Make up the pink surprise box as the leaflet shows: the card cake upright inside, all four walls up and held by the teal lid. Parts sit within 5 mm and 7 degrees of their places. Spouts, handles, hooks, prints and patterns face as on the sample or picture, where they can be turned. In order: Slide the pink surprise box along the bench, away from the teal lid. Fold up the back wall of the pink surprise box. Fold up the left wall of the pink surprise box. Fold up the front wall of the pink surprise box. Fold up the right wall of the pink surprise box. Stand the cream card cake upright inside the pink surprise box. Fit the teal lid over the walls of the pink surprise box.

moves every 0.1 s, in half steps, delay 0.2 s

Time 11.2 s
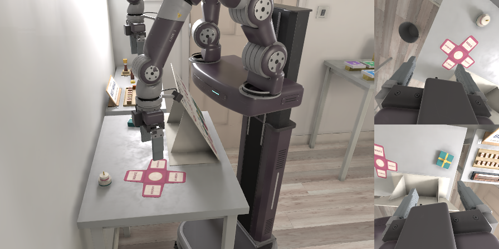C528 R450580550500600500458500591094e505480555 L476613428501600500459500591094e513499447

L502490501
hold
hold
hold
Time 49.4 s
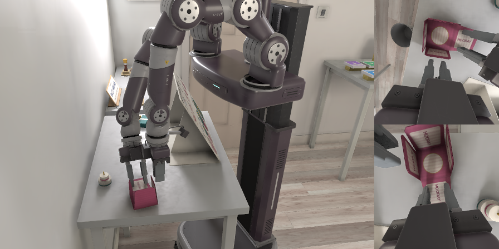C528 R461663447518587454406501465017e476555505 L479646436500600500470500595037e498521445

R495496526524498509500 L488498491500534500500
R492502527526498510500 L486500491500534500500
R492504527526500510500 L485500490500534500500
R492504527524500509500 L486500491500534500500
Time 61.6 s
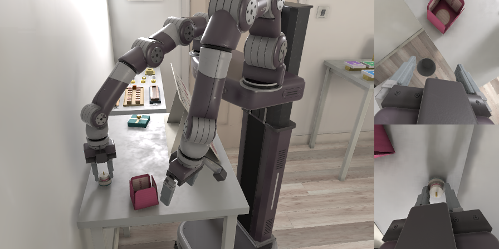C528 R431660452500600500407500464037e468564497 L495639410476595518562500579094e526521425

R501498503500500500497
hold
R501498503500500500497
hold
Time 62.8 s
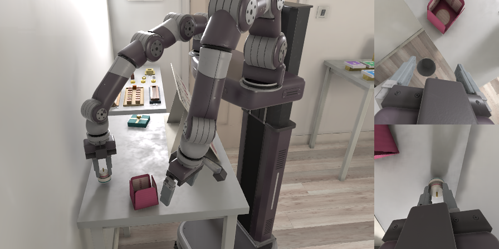C528 R432651452499600499407499464029e468555496 L495639410476595518562500579094e526521425

R560432471
R578458459 L501498503
R588480454501498498500
R591494453
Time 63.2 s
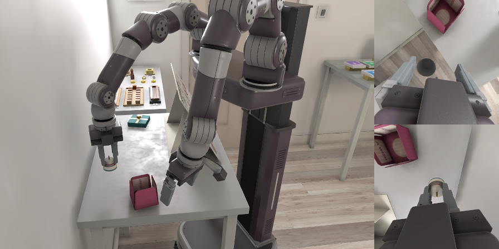C528 R443640446499600499407499464029e475541493 L495639410476595518562500579094e526521425

R585500455
R572502463
R558500471
R545500478
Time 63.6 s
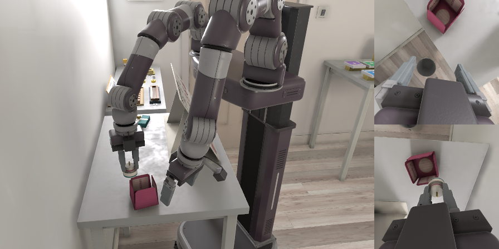C528 R460640436499600500407499464029e485541487 L495639410476595518562500579094e526521425

R529500485
R515498493
hold
hold
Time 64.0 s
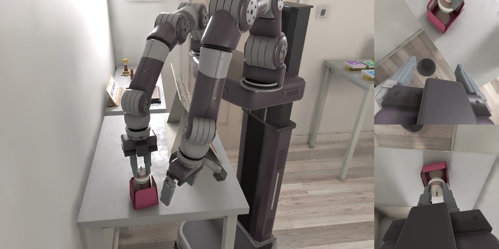C528 R467640432500600499407500464029e489542485 L495639410476595518562500579094e526521425

hold
R501514503500498500500
R502530501
R501540503
R499542502
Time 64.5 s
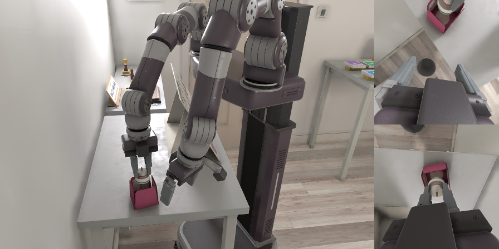C528 R467642432500600500407500463029e489545485 L495639410476595518562500579094e526521425

R501544503
R501542503
R501540503
R499538502
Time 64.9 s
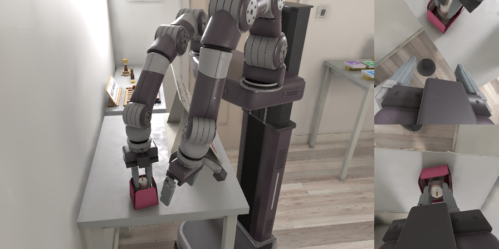C528 R467652432500600500407500463029e489554484 L495639410476595518562500579094e526521425

R501530503
R501518503
hold
R501500503
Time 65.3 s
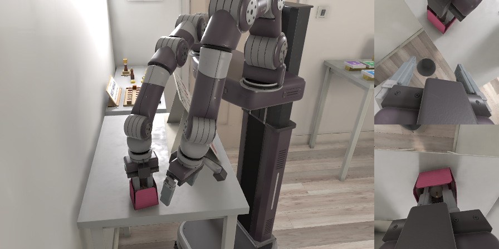C528 R467659432500600500407500463029e489561484 L495639410476595518562500579094e526521425

hold
hold
R501498503500498500510
R501498503500498500504
R501490503500500500500
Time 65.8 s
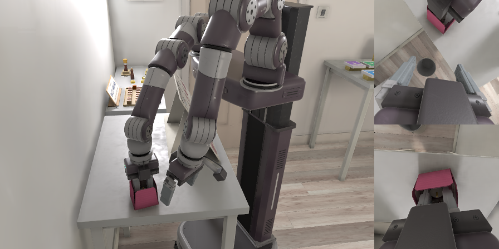C528 R467660432500600500407500462039e489562484 L495639410476595518562500579094e526521425

R501472503
R501450503
R501428503
R498424516
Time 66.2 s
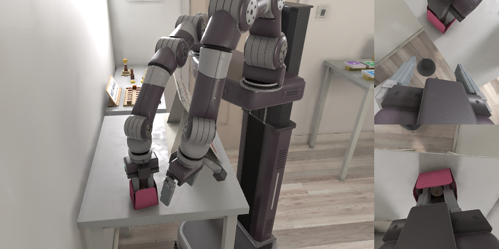C528 R467656432500600500407500462033e489556484 L495639410476595518562500579094e526521425

R495432541
R489456569
R484480592 L500496504500500500500
R483496602502500501512
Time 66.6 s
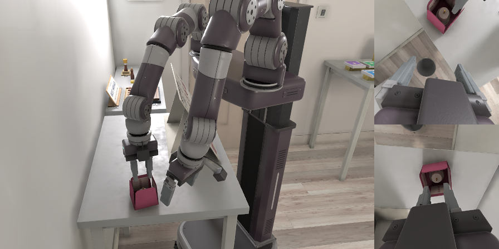C528 R466642437500600499407499462033e487538488 L495639410476595518562500579094e526521425

R481502606 L501498503
R481504606
R483504607
R483504607
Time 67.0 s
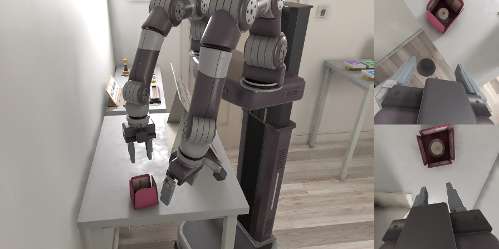C528 R462641458500600499407499462045e483527496 L495639411476595519562500579094e526521425

R483504607
R483504607
R481504606
R481504606
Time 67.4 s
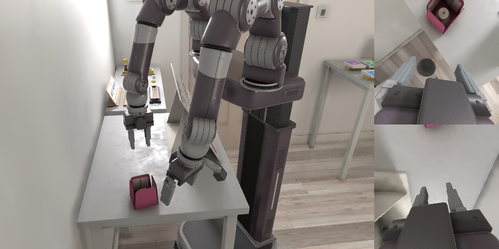C528 R459642480500600499407500462045e477522506 L495639411476595519562500579094e526521425

R481504606
R483502607
R483502607
R483504607
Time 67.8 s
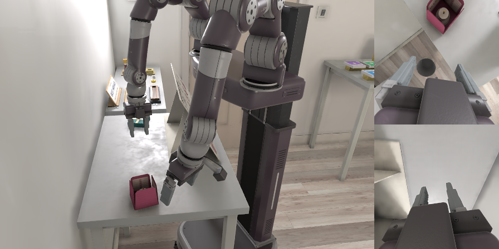C528 R454643505500600499407500462045e470519518 L495639411476595519562500579094e526521425

R483506607
R482504604
R483504607
R482504609
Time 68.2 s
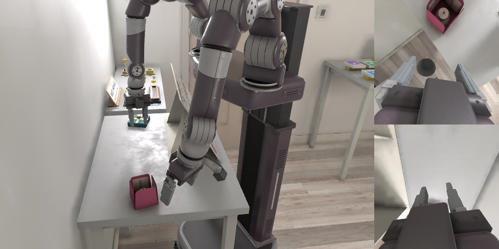C528 R451644524500600499407500462045e464518533 L495639411476595519562500579094e526521425

R483504607
R484506605
R485510601
R487520585
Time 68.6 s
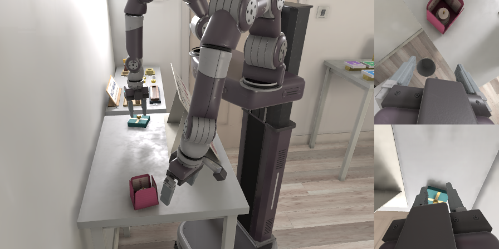C528 R447645545500600499407500462045e460519550 L495639411476595519562500579094e526521425

R494534560
R498540538
R499536521
R501522509
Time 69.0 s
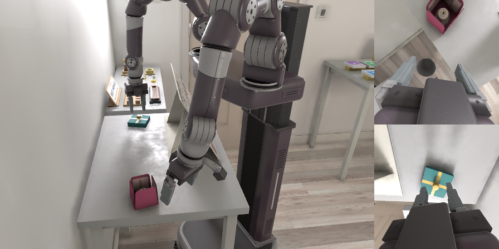C528 R444650561501600499407500462045e458525561 L495639411476595518562500579094e526521425

R503508503
hold
hold
hold
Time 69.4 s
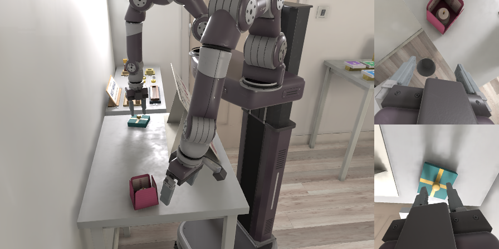C528 R444654562500600499407500462045e457528562 L495639411477595518562500579094e526521425

hold
hold
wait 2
R503510499500500500497
R503520497
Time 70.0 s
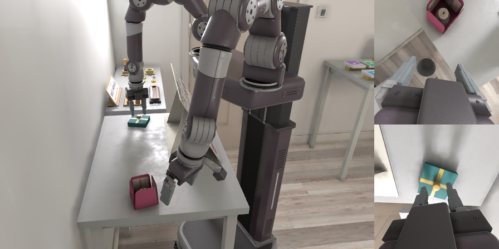C528 R444654562500600499407500462044e457528562 L495639411477595518562500579094e526521425

R503522499500500500497
R502518501
R502510501499500502497
hold
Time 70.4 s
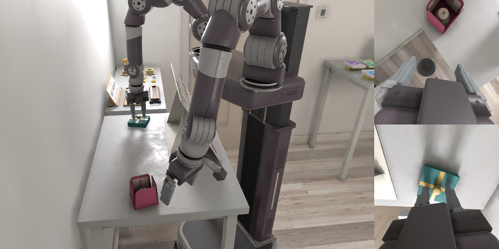C528 R444659562501600500407500462039e456532562 L495639411477595518562500579094e526521425

R502498501500500500497
hold
R500500500500500500497
hold
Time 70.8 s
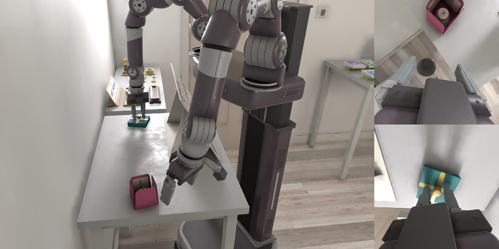C528 R444659562500600499407500462033e456533562 L495639411476595518562500579094e526521425

R502498501500500500497
hold
R502498501500500500497
hold
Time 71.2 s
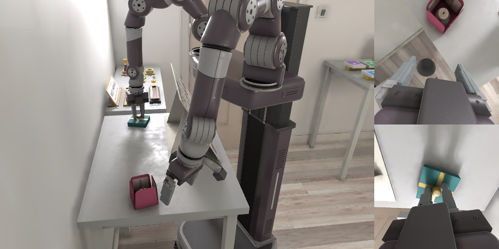C528 R444659562501600499407500462027e456533562 L495639411477595518562500579094e526521425

R502500501500500500497
hold
R502498501499500502497
Re492498499
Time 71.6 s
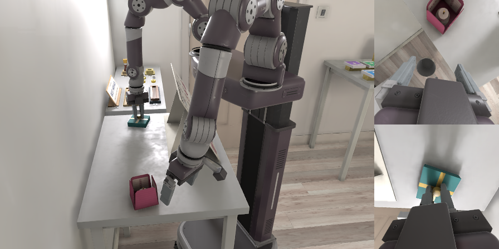C528 R444659562501600499407500462019e455533562 L495639411477595518562500579094e526521425

R502498501500500500497e487498499 Le502500501
hold
hold
hold
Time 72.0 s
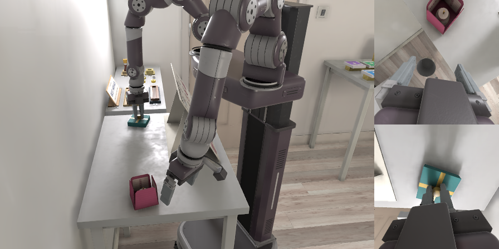C528 R444659562500600500407500462019e455533562 L495639411477595518562500579094e526521425

hold
hold
hold
R502482501
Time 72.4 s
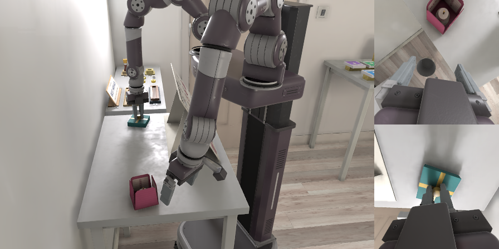C528 R444659562500600500407500462019e455533562 L495639411476595518562500579094e526521425

R503462497
R504440491
R505428482500504500500
R509438454500510500500
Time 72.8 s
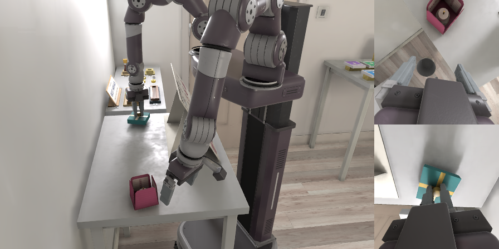C528 R444652561500600499407500462019e456526561 L495639411477595518562500579094e526521425

R514456424500518500500e522462436
R517474404500522500500
R519486398499524497500
R519492398498524499500
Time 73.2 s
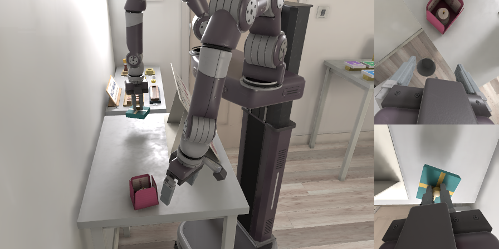C528 R447642547499600500404499473019e460516549 L495639411477595518562500579094e526521425

R519492398498524499500
R519492398498524499500e527498423
R518490396500526500500e534500427
R518490396498526499500
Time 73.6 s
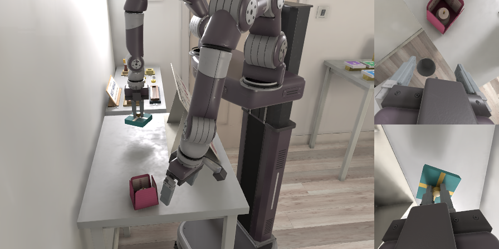C528 R451641525500600500400500491019e464515532 L495639411477595518562500579094e526521425

R517490398498524499500
R519494398498524499500
R520494396498524499500
R521496399498524499500
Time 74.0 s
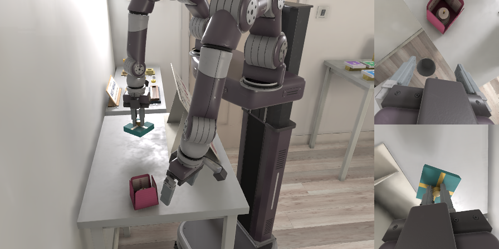C528 R455639501500600501401499511019e472515517 L495639411477595518562500579094e526521425

R519498398496524499500
R519500398496524499500
R519502398498524499500
R519502398498524499500
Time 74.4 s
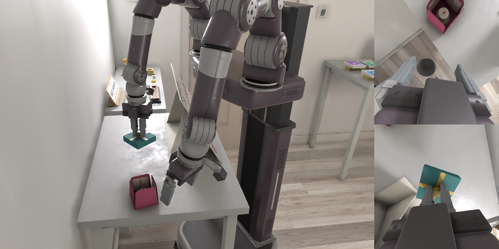C528 R458639482500600500404500526019e478519506 L495639411477595518562500579094e526521425

R519502398498524499500
R519500398498524499500
R521500401498524499500
R520502403498524499500
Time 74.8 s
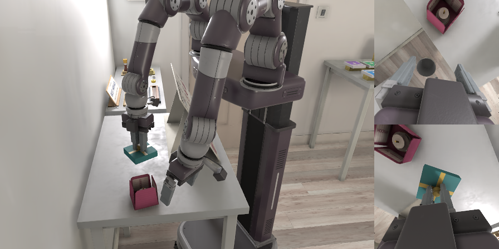C528 R462639460500600501410499543019e483526496 L495639411477595518562500579094e526521425

R518502406497522501500
R516500418496520500500
R512500434496516499500
R510500450498512499500
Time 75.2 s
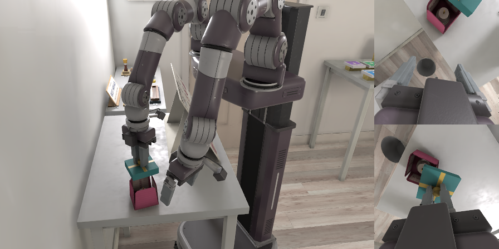C528 R466639440499600501418499557019e487536488 L495639410476595518562500579094e526521425

R508500467498508499500
R505500482
hold
hold
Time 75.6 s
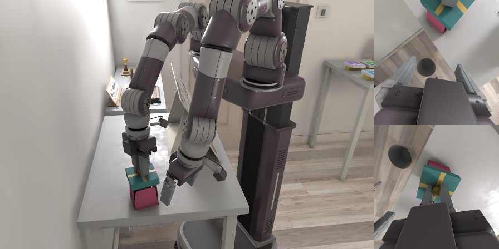C528 R467640432500600500422500562019e489543485 L495639411476595518562500579094e526521425

hold
hold
hold
R500498504
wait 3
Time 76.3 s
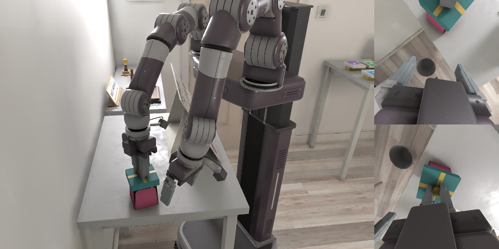C528 R467640432500600500422500562019e489542485 L495639411476595519562500579094e526521425

R501500503500502500500
R501504503
R502506501
R502508501
R501508503
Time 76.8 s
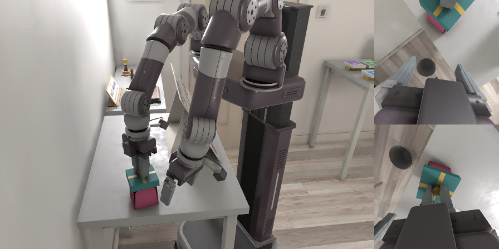C528 R467641432500600500422500563019e489544485 L495639411476595519562500579094e526521425

R501508503
R501510503
R501510503
R501508503
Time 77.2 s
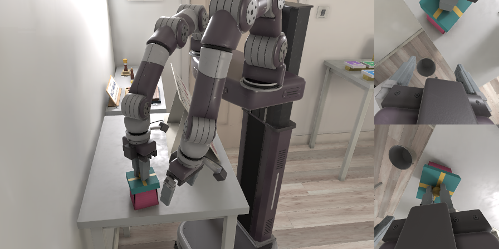C528 R467643432500600500422500563019e489546484 L495639411476595519562500579094e526521425

R501508503
R501510503
R501510503
R501508503
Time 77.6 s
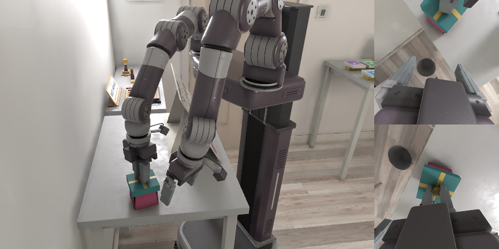C528 R467646432500600500422500563019e488548484 L495639411476595519562500579094e526521425

R501508503
R501508503
R501498503
hold
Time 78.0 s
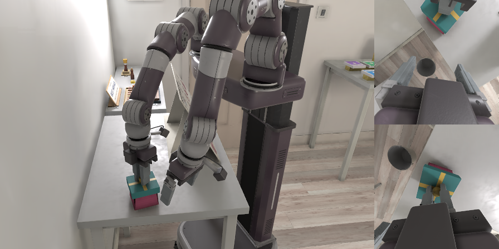C528 R467647432500600500422500563019e488549484 L495639411476595518562500579094e526521425

hold
hold
hold
hold
R500498504500500500521
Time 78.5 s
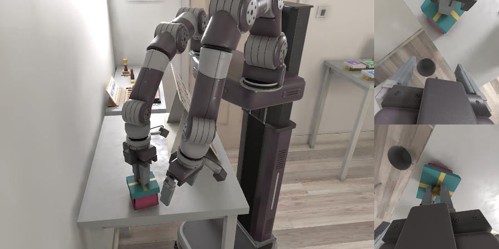C528 R467647432500600500422500563019e489549484 L495639411476595518562500579094e526521425

hold
hold
hold
hold
hold
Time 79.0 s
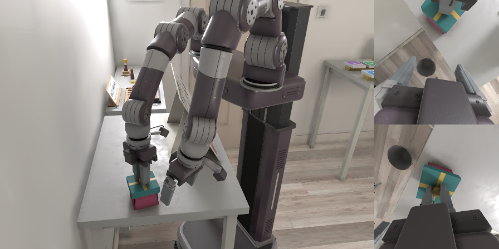C528 R467647432500600500422500563037e488549484 L495639411476595519562500579094e526521425

R501494503
R501480503
R501462503
R503444510
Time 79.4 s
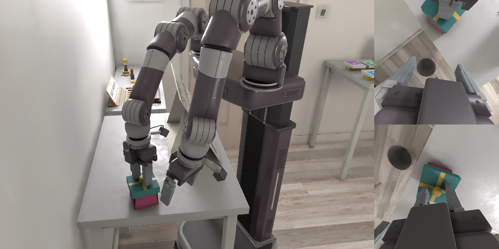C528 R467646432500600500422500563040e488547484 L495639411476595519562500579094e526521425

R507436522500500500540
R512442541500500500540
R515452557500500500533
R515464561
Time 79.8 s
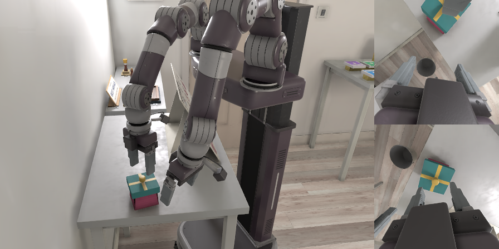C528 R468634436500600499422500563080e489533487 L495639411477595519562500579094e526521425

R513474556
R511482545
R508486531
R504492517
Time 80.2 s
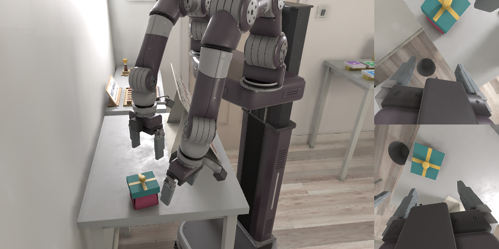C528 R471628447500600499422501563094e491521493 L495639411476595519562500579094e526521425

hold
R502498505
hold
hold
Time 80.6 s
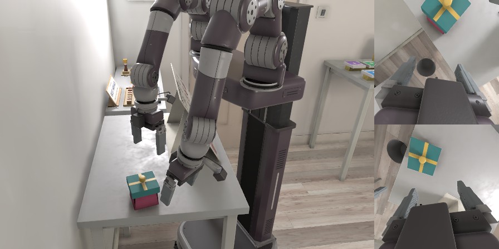C528 R471627449500600499422500563094e491520494 L495639411476595519562500579094e526521425

hold
hold
hold
hold
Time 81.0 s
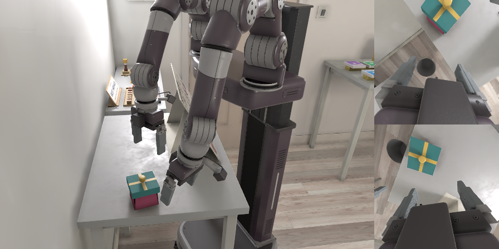C528 R471627449500600500422500563094e491520494 L495639411476595519562500579094e526521425

hold
hold
hold
hold
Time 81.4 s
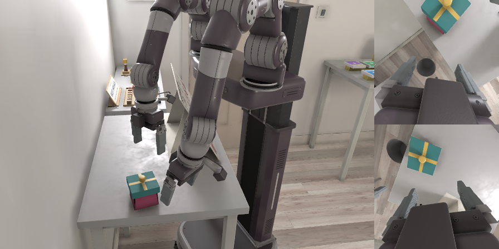C528 R471627449500600500422500563094e491520494 L495639411476595519562500579094e526521425

done
